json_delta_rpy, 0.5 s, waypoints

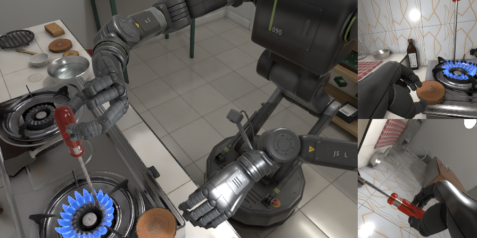R 784 57 388, 98 21 0, -21 98 -2, 17, tips 16 31 124, 24 63 126, 6 63 126, -10 43 56, -22 41 51. L 643 174 140, 48 -42 -77, -87 -33 -36, 26, tips 15 -26 124, 21 -67 125, 4 -68 125, -13 -68 122, -28 -70 109. Base. Camera 837 375 683, -45 -54 -72, -77 64 -1

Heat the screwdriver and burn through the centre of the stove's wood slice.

{"right": {"position": {"x": -0.6, "y": -2.4, "z": 0.5}, "grip": 0.03, "thumb": {"thumb_x": 2.5, "thumb_y": 24.4, "thumb_z": -8.8}, "index": {"index_x": -1.9, "index_y": -12.8, "index_z": -4.2}, "middle": {"middle_x": -1.1, "middle_y": -12.1, "middle_z": -5.4}, "ring": {"ring_x": -0.1, "ring_y": 0.3, "ring_z": -0.3}, "little": {"little_x": 0.7, "little_y": -0.8, "little_z": 0.8}}, "left": {"position": {"x": -0.5, "y": -1.1, "z": 0.9}, "thumb": {"thumb_x": 0.1, "thumb_y": 0.9, "thumb_z": 0.1}, "little": {"little_x": 0.0, "little_y": -0.2, "little_z": 0.0}}, "base": {"forward": 0.2, "left": 0.1, "turn_left": 0.0}}
